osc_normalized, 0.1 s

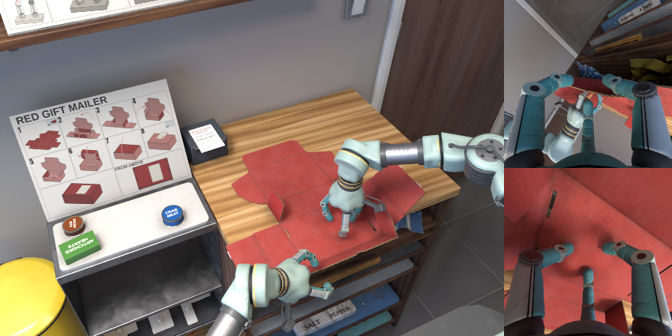R 586 -42 17, 0 0 -100, -1 100 0, 50, tips 0 -33 146, 29 16 146, -28 16 146. L 438 131 64, 18 -74 -64, 19 67 -72, 50, tips 0 33 147, 29 -17 146, -29 -16 147. Base. Camera -40 496 981, 66 -29 -69, -41 -91 -1

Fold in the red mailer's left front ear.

[-0.002, -0.002, -0.009, 0.000, 0.000, 0.000, 0.30, 0.000, 0.000, 0.000, 0.000, 0.000, 0.000, 0.000, 0.000, 0.000, 0.063, 0.007, 0.036, 0.000, 0.000, 0.000, 0.29, 0.000, 0.000, 0.000, 0.000, 0.000, 0.000, 0.000, 0.000, 0.000, 0.000, 0.000, 0.000]
